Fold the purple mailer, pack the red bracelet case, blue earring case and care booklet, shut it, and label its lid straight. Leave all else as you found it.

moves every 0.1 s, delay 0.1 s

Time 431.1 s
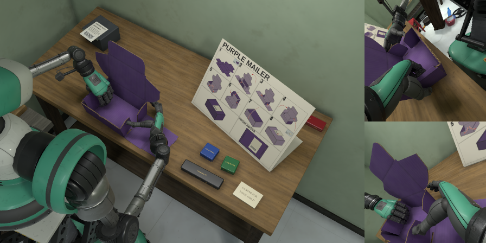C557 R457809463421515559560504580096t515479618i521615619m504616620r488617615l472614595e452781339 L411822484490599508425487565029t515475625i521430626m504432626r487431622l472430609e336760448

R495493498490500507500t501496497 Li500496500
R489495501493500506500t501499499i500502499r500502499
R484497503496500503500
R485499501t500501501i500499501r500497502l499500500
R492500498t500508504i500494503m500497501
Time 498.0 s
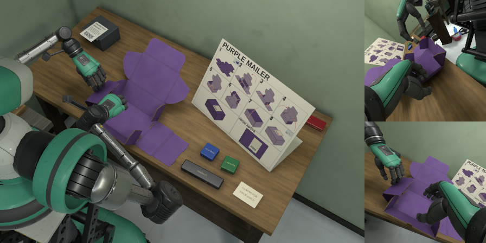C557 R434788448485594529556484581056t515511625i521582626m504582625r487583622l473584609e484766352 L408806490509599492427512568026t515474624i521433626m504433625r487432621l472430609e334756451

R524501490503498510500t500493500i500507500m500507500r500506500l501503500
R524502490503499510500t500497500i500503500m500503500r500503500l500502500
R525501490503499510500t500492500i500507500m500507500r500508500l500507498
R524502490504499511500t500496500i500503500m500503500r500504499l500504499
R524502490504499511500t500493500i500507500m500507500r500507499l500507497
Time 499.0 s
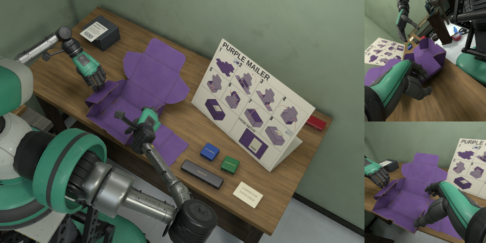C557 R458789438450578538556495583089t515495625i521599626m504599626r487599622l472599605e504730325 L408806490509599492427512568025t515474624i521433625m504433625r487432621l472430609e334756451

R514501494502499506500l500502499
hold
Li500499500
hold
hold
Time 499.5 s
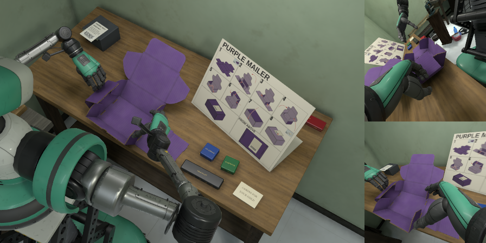C557 R464789435443572540555498583096t515492624i521602625m504603626r487603622l472601604e505721324 L408806490509599492427512568025t515474624i521433625m504433625r487432621l472430609e334756451

hold
Re497507495
Re494513492
Re493515490
R500500500e491518490
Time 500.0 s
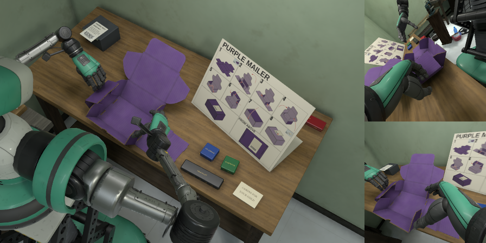C557 R464789435443572539555498583096t515492624i521602625m504603626r487603622l472601604e504723322 L408806490509599492427512568026t515474624i521433625m504433625r487432621l472430609e334756451

Re490520489
Re487522488
Re485525488
Re483526488
Re487519492
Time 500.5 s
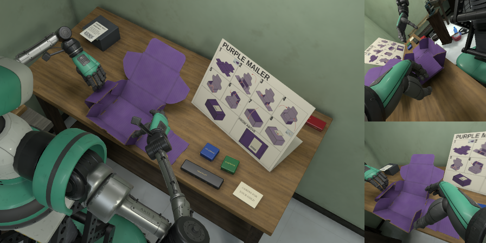C557 R464789435443572540555498583096t515492624i521602625m504603626r487603622l472601604e498734316 L408806490509599492427512568026t515474624i521433625m504433625r487432621l472430609e334756451

R500499500500499500500e494508497
R500500500e498502499
Re499501500
hold
R502502501501501501500t500498500i500501500m500501500r500501500l500502499
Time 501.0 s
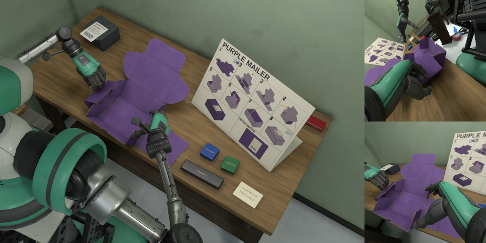C557 R464789435443572539555498584096t515492624i521602625m504603626r487603622l472601604e494739314 L408806490509599492427512568026t515474624i521432625m504433625r487432621l472430609e334756451

R508509504503504507500
R515516507506506513500t501498499i500502499m500502499r501502500l500502499
R518520509507507516500m500502500
R519520509507507516500t500498500i500504499m500502500r500503500l500502499
R518520509507508516500t500498500m500502500
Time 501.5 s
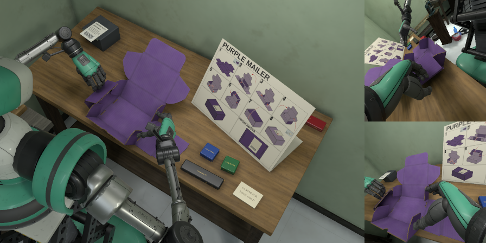C557 R470796439434556550561502579096t515490623i521601626m504605625r488605622l472603603e495741316 L408806490509599492427512568026t515474624i521432625m504433625r487432621l472430609e334756451

R517518508507508515500
R511511504
hold
R499501499500500500500
hold
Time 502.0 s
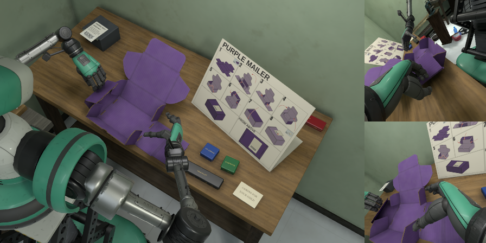C557 R476801442430541559567507574096t515488623i521604625m504606625r487607622l472604602e499739323 L408806490509599492427512568026t515474624i521432625m504433625r487432621l472430609e334756451

hold
Ri500502499
Rt500496498i500507497m500502499
Rt500488494i500516492m500509495r500505497l500502499
Rt499482489i500520488m500516490r500511493l499509494
Rt497482487i500517488m500515489r500520486l499513490
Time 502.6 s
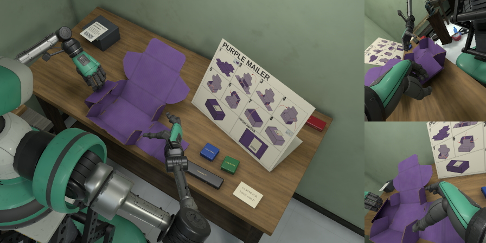C557 R475801442430541559567507574096t515483621i521609623m504610623r487608621l472605602e499739323 L408806490509599492427512568026t515474624i521432625m504433625r487432621l472430609e335756451

Rt499488490i500513488m500514489r501515489l498517484
Rt501494493m500509492
Rr500505495
Rl499502497
L499496500t500502500i500499500m500499501r500499500l500499500
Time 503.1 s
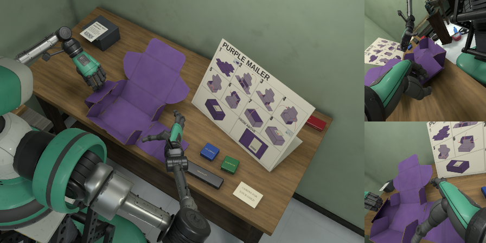C557 R475801442430541559567507574096t515464606i521630607m504630608r488628607l470624585e499739323 L408806490509599492427512568026t515474624i521432625m504433625r487432621l472430609e335756451

L498484501
L497473501500498500500t500502500i500498500m500498500r500498500l500498500
L498471497500491500500e481498500
L499476491500485500500t500501500m500498500e474503495
L500484487499482500500m500499500l500499500
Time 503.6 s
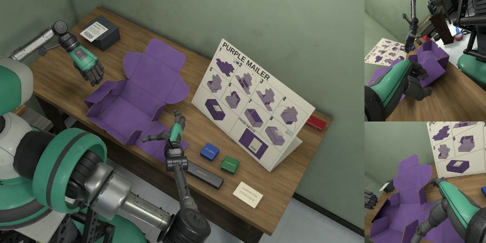C557 R475801442430541559567507574096t515464606i521630607m504630608r488630604l470623586e499739323 L407797490509599493424512564030t515476624i521431625m504431625r487430621l472428609e330755452

L501490486499482500500t500501500i500499500m500499500r500499500
L502493486500481500500
L502494486500481500500t500501500i500499500m500499500l500499500
L502494486500481500500t500501500
L502495486500481500500t500501500i500499500m500499500r501499500l500499500
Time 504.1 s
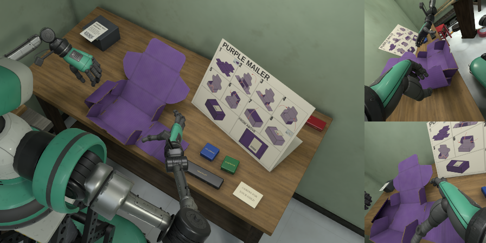C557 R475801442430541559567507574096t515464606i521630607m504630608r488630604l470623586e499739323 L408791483511599496407511534032t515477624i521429625m504429625r487429621l473427609e317759445

L502495485500481500500t500501500
L503496484500481499500t500501500i500499500r500499500l500499500
L503498483500481499500
L503500482500482499500t500501500m500499500
L504501481500482498500
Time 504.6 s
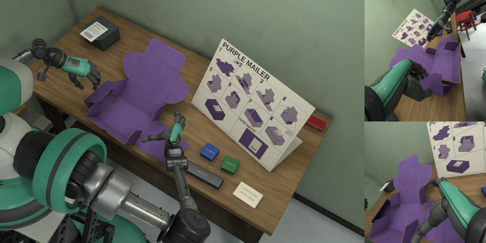C557 R475801442430541559567507574096t515464606i521630607m504630608r488630604l470623586e499739323 L409789475512599501401512499034t515478624i521428626m504428625r487428621l473426609e308761438

L505504479501481498500
L505507477502481497500
L506510475502482496500t500501500i500499500r500499500l500499500
L507512474502482495500
L507513473503482495500
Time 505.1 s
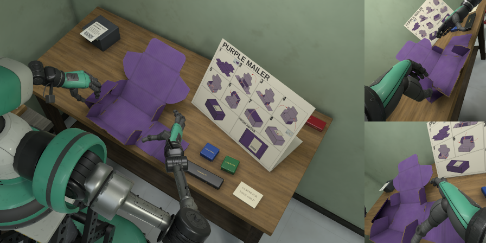C557 R475801442430541559567507574096t515464606i521630607m504630608r488630604l470623586e499739323 L412792463516599508407517467036t515479624i521428626m504427625r487427621l473425609e304767426

L507513472503482495500
L507513472503482495500
L507514473503482496500
L508515474504482496500
L509518476504482495500
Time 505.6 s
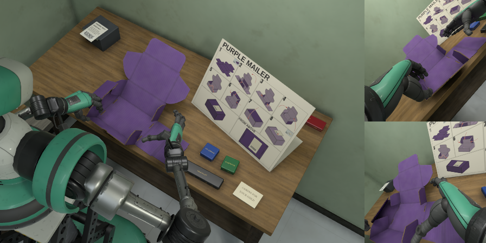C557 R475801442430541559567507574096t515464606i521630607m504630608r488630604l470623586e499739323 L416799449521596518426528439037t515479624i521427626m504427625r487427621l473425609e308777401

L510521481505484495500t500499500i500501500r500502500l500502500
L510523492505490496500t501493499i500504499m500502499
L510524504505496496500t500497500i500503500m500503500l500503500
R500500501 L509524511505499496500t501493499i500504500m500502500r500502500
L508521511504500497500t502481495i499510498m500505499
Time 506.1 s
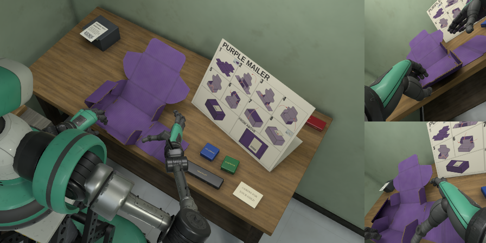C557 R475801442430541559567507574096t515464606i521630607m504630608r488630604l470623586e499739323 L421809443524592531444539427030t515475624i521430625m504429625r487428621l473427609e316779381

L505512506503500498500t500497500i500503500m500501500
Lt499508502i500497501
L500500500t499512503
Li500497500
hold
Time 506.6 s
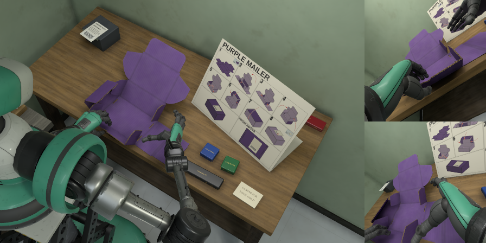C557 R475801442430541559567507574096t515464606i521630607m504630608r488630604l470623586e499739323 L424815446527590535445544429027t515474624i521432626m504431625r487430621l473428609e318779380

hold
L499499499
L499498498
hold
hold
hold
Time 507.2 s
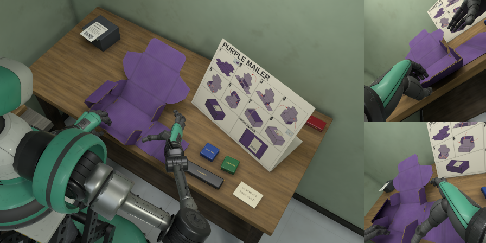C557 R475801442430541559567507574096t515464606i521630607m504630608r488630604l470624585e499739323 L423815446527590535445544429029t515475625i521431625m504431625r487430621l473428609e318779380

Lt500498499r500503500l500503500
Lt500490498i500504499m500502500
Lt500496500i500503500m500503500l500503500
Li500503500m500504500r500503500l500503500
Lt500498500i500501500m500501500
Lt502483495i500508498m500504499
Lt500498500i500502500m500503500r500503500l500503500
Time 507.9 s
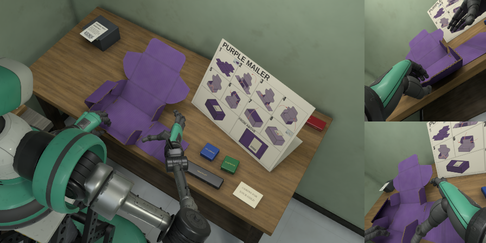C557 R475801442430541559567507574096t515464606i521630607m504630608r488630604l470624585e499739323 L423815446527590535445544429020t515470624i521435625m504434625r487435621l473433609e318779380

Lt499505501m500501500
Lt500497499i500502500m500502500
Lt502480492i500510497m500505498
Lt500503502i500500501m500501501
Lt500501501i500500501m500501500r500504500l500504500
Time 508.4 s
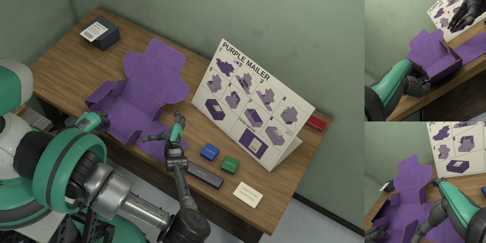C557 R475801442430541559567507574096t515464606i521630607m504630608r488630604l470624585e499739323 L423815446527590535445544429002t516458621i521441624m504439624r487438621l473436609e318779380

Lt501492497i499506498m500503499
Lt503474488i499515494m500509497r500502500l500502500
Lt502479490r500504500l500504500
Lt505469481i499520491m501510496
Lr501506498
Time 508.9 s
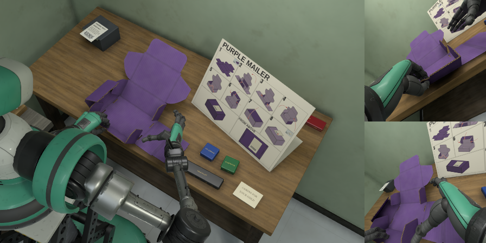C557 R475801442430541559567507574096t515464606i521630607m504630608r488630604l469624585e499739323 L423815446527590535445544429000t516456621i520443624m504442624r487441621l472440609e318779380

Lt504469480i496520490m501511495r501506497l500502500
Lt501467480i491519491
hold
Lt502468480i494521490
hold
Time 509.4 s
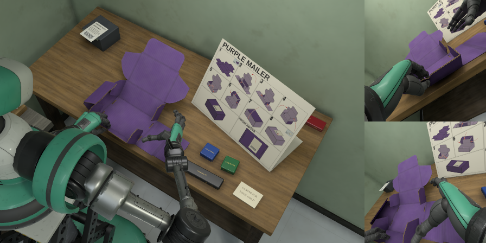C557 R475801442430541559567507574096t515464606i521630607m504630608r488630604l469624585e499739323 L423815446527590535445544429000t518455621i524443624m505443624r488443621l472443609e318779380

hold
L498498507494499505500
L496496513488499509500
L497495516485500511500
L497496515485499511500e516506530
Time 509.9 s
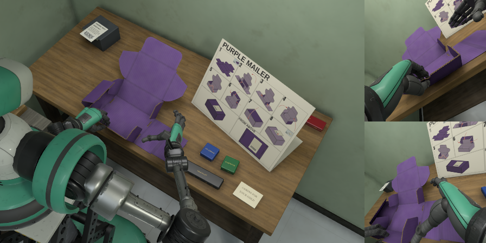C557 R475801442430541559567507574096t515464606i521630607m504630608r488630604l469624585e499739323 L422814449519595525443532424000t518455621i524443625m505443624r488443621l472444609e319780385

L497496515485499511500e516505535
L497496515485499511500e517502538
L497497516485499511500i496522488e520500535
L497498517485499511500e520498534
L497499517485499511500e519495537
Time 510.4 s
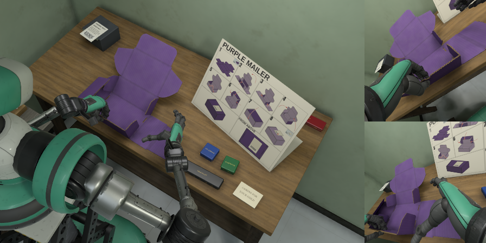C557 R475801442430541559567507574096t515464606i521630607m504630608r488630604l469624585e499739323 L420813456499600499441499419000t517455621i521443624m505443624r488444621l472444609e328782402

L497499515487499510500i499522489r501503499e516493536
L498499510491499506500e510495523
hold
hold
hold
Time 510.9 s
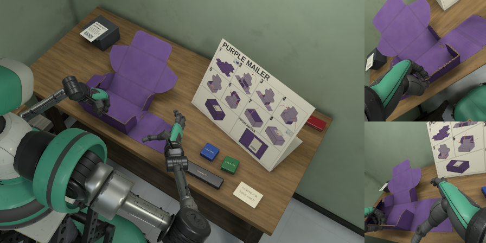C557 R475801442430541559567507574096t515464606i521630607m504630608r488630604l469624585e499739323 L418812461488598483443479420000t517456621i522443624m505443624r488444621l472444609e334780416

hold
R498501509496500506500t500500501i500499501r500499502l501500500
R497502519493500511500t500503503i500497502m500499501r500497503l501498502
R498502522492499512500i500496503m500498503r500498502
R499503520492499511500t500505504i500496503m500498501r500498502l500499501
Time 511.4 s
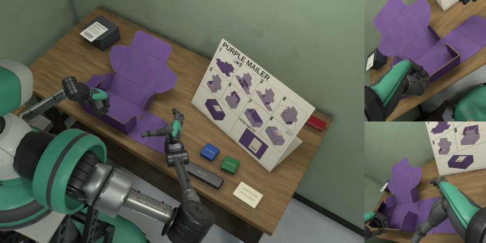C557 R474802447426537556565518574096t515465608i521628609m504630609r488629607l470623586e502738328 L418812460489598483443480420000t517456621i522443624m505443624r488444621l472444609e334780416

R500502519492500510500t500499500i500499501m500499501l500501499
R498502519491500511500t500502502m500499500r500497502l500499501
R498502520491499512500t500510506i500493504m500496503e507486536
R497503522491499512500t500503503i500497503m500496504r500497502l501498502e505485540
R496504524489499513500t500501501i500501500m500501500r500498502l501498502e502484545
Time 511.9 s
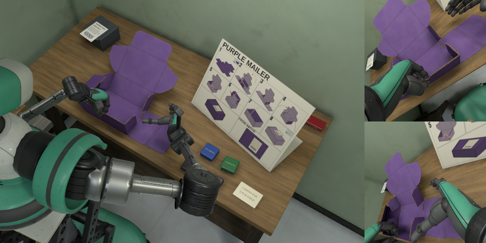C557 R473803457418528550557542570096t515472613i521622613m504626612r488625609l470621588e507731346 L418812460489598483443480420000t517456621i523443624m505443624r488444621l472444609e334780416

R497503526489500514500t500505503i500497501m500499500r500497503l501497503e499482548
R498503525489500515500t500497498i500498501m500498501r500499501l500502499e495484548
R496503525490500513500t500501501i500497503m500496504r500497502l500499502
R491503524491499511500m500496504
R487501521493499508500t500504502i500498501m500499500l501497503
